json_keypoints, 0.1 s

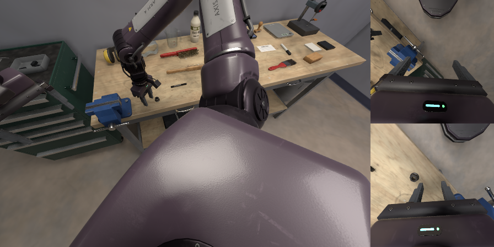R 454 -339 59, 0 1 -100, -12 99 1, 46. L 484 -33 278, 0 0 -100, 0 100 0, 110. Camera 87 -60 562, 23 -43 -87, -88 -47 0
{"right": {"points": [453.8, -339.9, 178.6, 458.0, -372.0, 58.4, 450.3, -306.5, 58.8]}, "left": {"points": [484.5, -33.2, 398.0, 484.2, 32.0, 278.1, 484.3, -98.0, 277.9]}}

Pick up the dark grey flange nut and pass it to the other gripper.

{"right": {"points": [453.6, -343.4, 178.0, 458.0, -375.3, 57.8, 449.9, -309.9, 58.2]}, "left": {"points": [484.6, -33.0, 398.0, 484.4, 32.1, 278.0, 484.5, -97.9, 277.9]}}
